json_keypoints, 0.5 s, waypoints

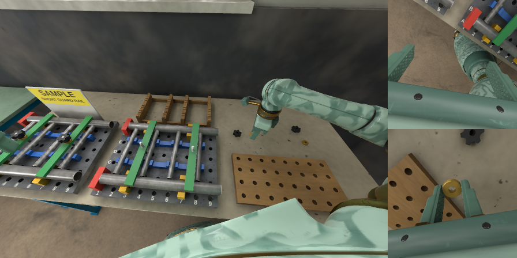R 397 -353 86, 1 0 -100, 75 -66 1, 27. L 348 332 327, 0 -1 -100, 0 -100 1, 110. Base. Head -15 51. Camera 141 -20 525, 61 -16 -77, -26 -97 0
{"right": {"points": [395.1, -352.9, 206.3, 379.2, -337.5, 86.0, 414.5, -368.4, 86.6]}, "left": {"points": [347.9, 332.5, 446.7, 347.7, 266.8, 327.0, 347.4, 396.8, 326.3]}, "base": [0.0, 0.0, 0.000], "head": [-0.261, 0.883]}

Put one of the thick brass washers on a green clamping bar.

{"right": {"points": [419.4, -160.6, 241.9, 413.4, -153.6, 121.9, 428.5, -166.8, 122.0]}, "left": {"points": [347.9, 332.8, 446.6, 347.6, 267.0, 327.1, 347.3, 397.0, 326.1]}, "base": [0.0, 0.1, 0.000]}
